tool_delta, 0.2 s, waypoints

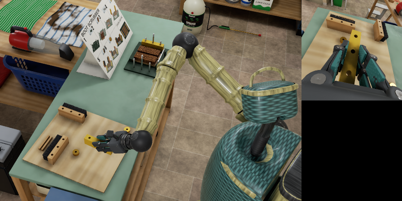R -142 1298 903, -73 59 34, 42 0 91, 25. Camera 1417, 4 75 66, 100 -5 0

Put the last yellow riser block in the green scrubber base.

R509552502500500499475
